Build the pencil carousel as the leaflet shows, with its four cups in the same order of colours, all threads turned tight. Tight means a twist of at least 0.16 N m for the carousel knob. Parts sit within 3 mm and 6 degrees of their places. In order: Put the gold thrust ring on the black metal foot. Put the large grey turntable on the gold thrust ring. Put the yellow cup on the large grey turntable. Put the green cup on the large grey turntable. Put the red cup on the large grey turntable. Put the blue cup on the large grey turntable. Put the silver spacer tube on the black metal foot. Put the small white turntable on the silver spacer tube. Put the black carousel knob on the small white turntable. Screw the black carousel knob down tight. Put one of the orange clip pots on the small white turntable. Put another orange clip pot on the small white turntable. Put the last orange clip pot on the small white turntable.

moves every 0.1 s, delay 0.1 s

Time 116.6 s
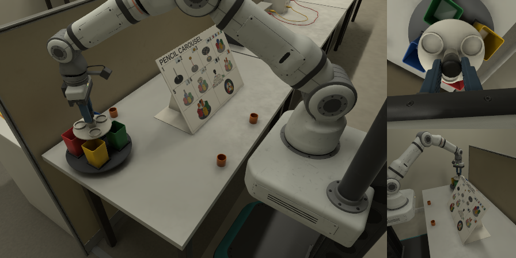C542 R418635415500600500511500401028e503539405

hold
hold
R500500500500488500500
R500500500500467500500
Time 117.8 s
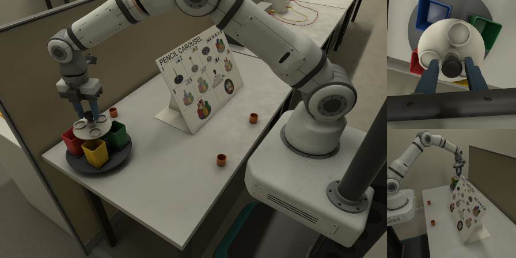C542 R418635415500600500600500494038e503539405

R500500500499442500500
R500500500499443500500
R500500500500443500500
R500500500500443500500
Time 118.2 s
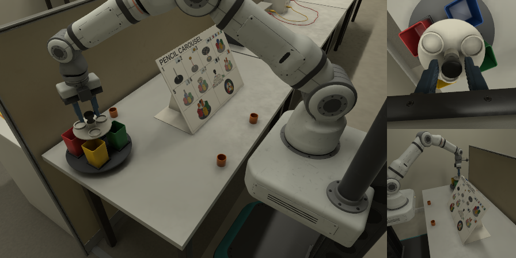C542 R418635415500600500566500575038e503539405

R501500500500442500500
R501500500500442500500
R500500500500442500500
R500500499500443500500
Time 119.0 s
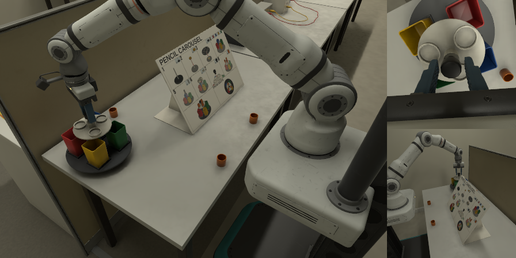C542 R418635415500600500422500563038e503539405

R500500500500443500500
R500500500500442500500
R501500500500442500500
R501500500500442500500
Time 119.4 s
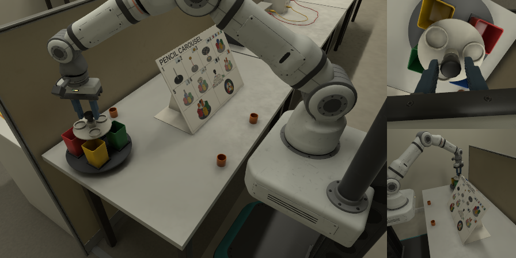C542 R418635415500600500400500498038e503539405

R500500500500455500500
R500500500500476500500
hold
hold
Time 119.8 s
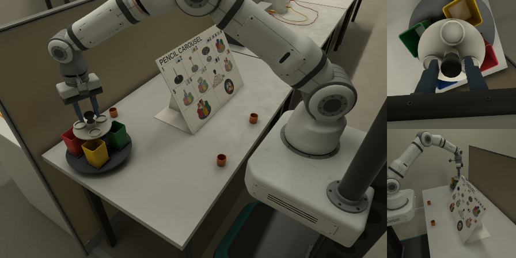C542 R418635415500600500420500440038e503539405

hold
R500500500500500500486
hold
hold
hold
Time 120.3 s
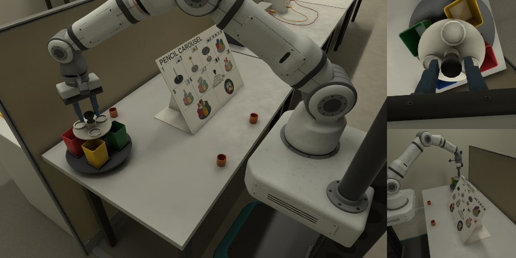C542 R418635415500600500420500440033e503539405

hold
hold
R500500500500512500494
R500500500500532500500
R500500500500549500500
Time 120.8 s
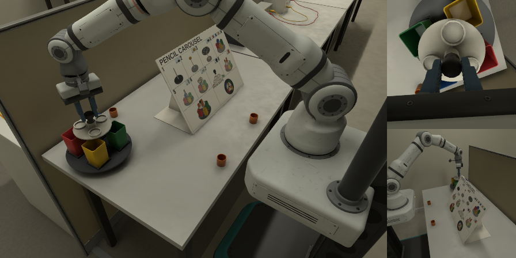C542 R418635415500600500417500444028e503539405

R500500500500555500500
R500500500500555500500
R500500500500555500500
R499500500500556500500
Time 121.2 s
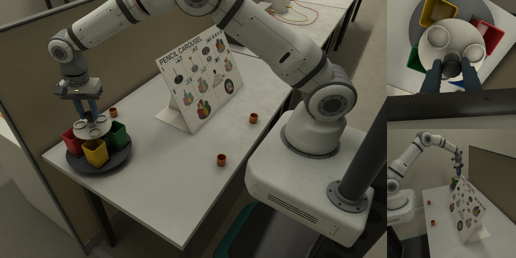C542 R418635415500600500402500522028e503539405

R499500500500556500500
R499500500500555500500
R499500500500555500500
R499500500501556500500
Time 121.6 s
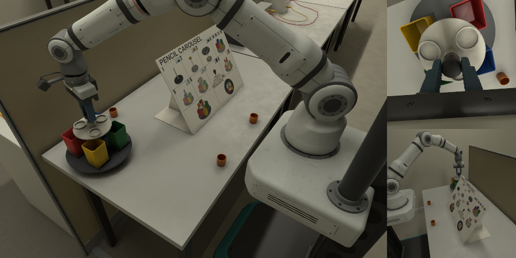C542 R418635415500600500438500578028e503539405

R499500500501556500500
R499500500500555500500
R499500500500555501500
R499500500501555500500
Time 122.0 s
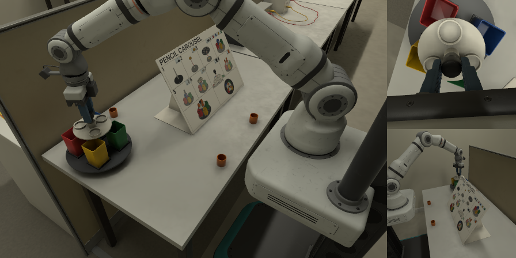C542 R418635415500600500511500599028e503539405

R499500500501556500500
R499500500501556500500
R499500501501556500500
R499500501501555500500
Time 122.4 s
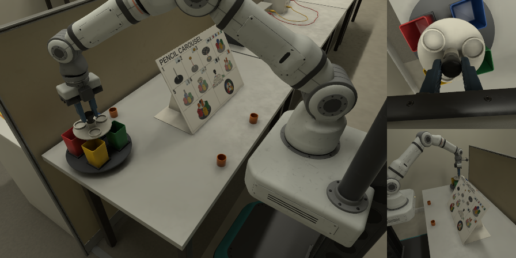C542 R418635415500600499577500563028e503539405

R499500501501555500500
R499500501501555500500
R500500501501556500500
R500500501501556500500
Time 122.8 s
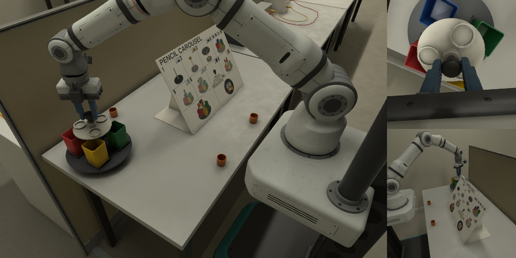C542 R418635415500600500598500482028e503539405

R500501501501555500500
R500501501500555500500
R500501501500556500500
R500501500500545500500
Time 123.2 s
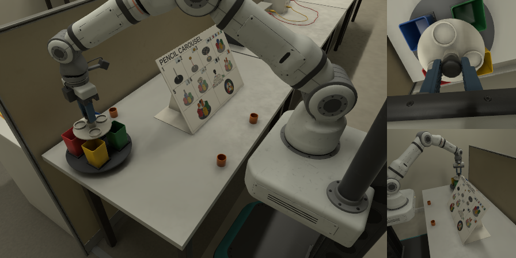C542 R418635415500600500566500425028e503539405

R499500500501525500500
hold
R500500500500502500500
hold
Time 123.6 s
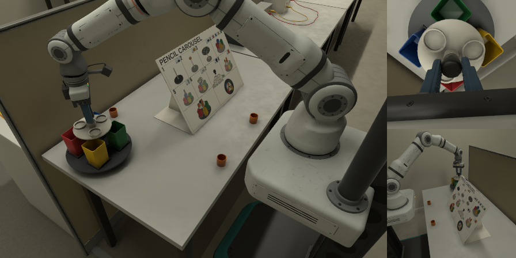C542 R418635415500600500531500405028e502539405

hold
R500500500500501500510
hold
hold
hold
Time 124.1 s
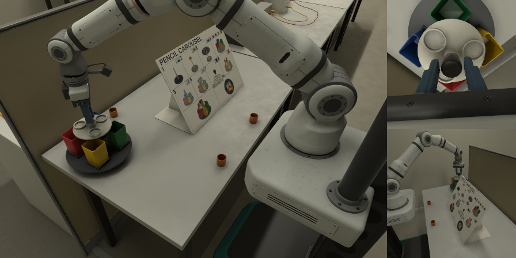C542 R418635415500600500530500405038e503539405

R500500500500497500500
R500500500500480500500
R500500500500463500500
R500500500500453500500
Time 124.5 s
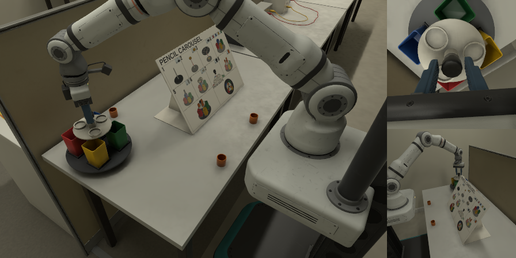C542 R418635415500600500546500411038e502539405

R500500500499450500500
R500500500499450500500
R501500500500453500500
R501500500500470500500
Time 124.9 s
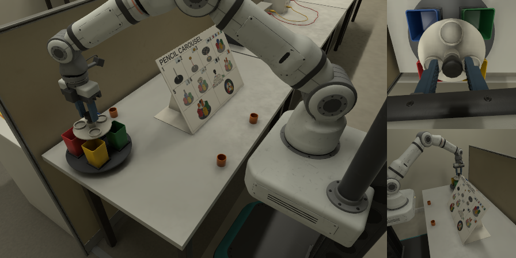C542 R418635415500600500592500461038e502539405

R500500500500487500500
hold
hold
hold
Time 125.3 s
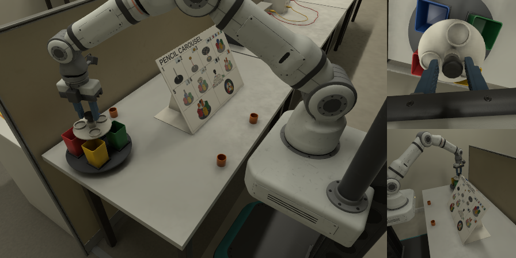C542 R418635415500600500598500479038e502539405

R501500499500501500486
hold
hold
hold
hold
